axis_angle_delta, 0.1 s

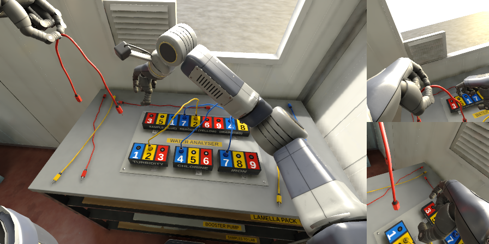R 512 189 1055, -19 29 -94, 84 54 0, 39, tips 15 10 114, 15 84 116, 6 44 74, -10 40 66, -22 39 59. L 488 325 1242, 25 -46 -85, -97 -5 -25, 0, tips 18 -38 107, 19 -52 108, 7 -45 63, -10 -43 56, -22 -42 51. Base. Camera 113 10 1387, 68 6 -73, 9 -100 0

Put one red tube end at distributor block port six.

right position: -0.2 0.2 -0.1; rotation: -0.35 0.01 0.94 1.6; gripper: 3.0; thumb: 0.1 0.9 -0.8; index: 0.1 -0.9 -0.8; middle: 0.0 -0.1 -0.1; ring: 0.0 0.0 -0.1; little: 0.0 0.0 0.0
left position: 0.0 0.0 0.0; thumb: 0.1 -0.8 -0.4; index: 0.2 0.6 -0.4; middle: 0.0 0.0 0.0; ring: 0.0 0.0 0.0; little: 0.1 0.0 0.0
base: 0.0 0.0 0.0
